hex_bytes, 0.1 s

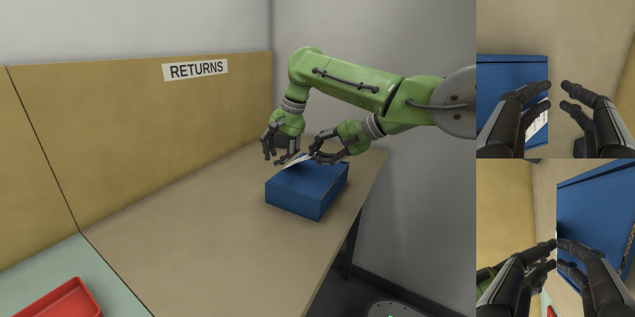R 209 270 609, -63 57 52, 47 82 -33, 0, tips 18 -3 146, 18 8 146, -18 7 146, -18 -5 145. L 93 276 611, -24 95 19, -75 -31 59, 14, tips 19 15 147, 18 -15 146, -18 -15 146, -18 15 146. Base. Camera 1207, -3 41 91, 100 7 0

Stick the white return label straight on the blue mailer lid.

80284D803800800800FFF80080080080080080080080080080080080077B7D381A800800800E34800800800800800800800800800800800800800800800
